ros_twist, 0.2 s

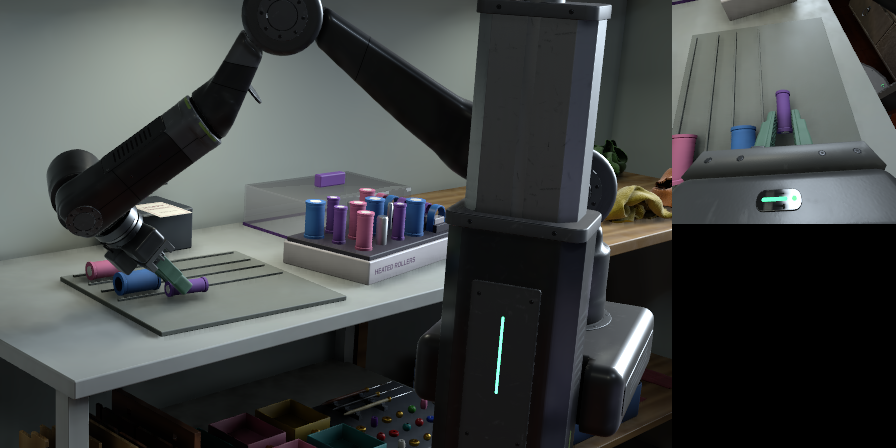R -41 531 36, 61 -35 -71, -50 -87 0, 21. Base. Camera -1404 -274 514, 90 37 -23, 39 -92 6

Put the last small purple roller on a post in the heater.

twist: {linear: {x: 0.120, y: -0.041, z: 0.114}, angular: {x: 0.20, y: 0.34, z: 0.12}}
gripper: {position: 0.000}
cmd_vel: {linear: {x: 0.000, y: 0.000}, angular: {z: 0.00}}
